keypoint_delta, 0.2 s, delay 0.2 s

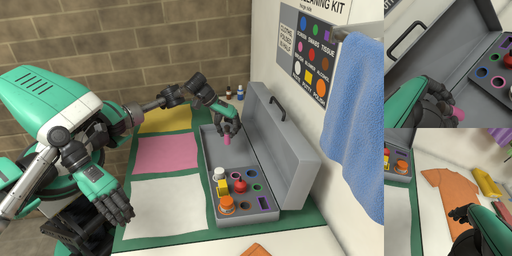R -256 534 475, 0 100 0, 82 0 -57, 96, tips 15 -12 123, 21 106 124, 4 106 125, -13 107 122, -28 104 102. L 75 573 818, 0 100 0, -98 0 19, 17, tips 16 -29 124, 24 -60 125, 7 -62 125, -10 -43 57, -22 -42 52. Base. Camera 707, -5 55 84, 100 10 0

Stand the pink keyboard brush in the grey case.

R500500500 L507504428517501501484501496t501493498i499504499m500503499r500500500l500500500 B500500500
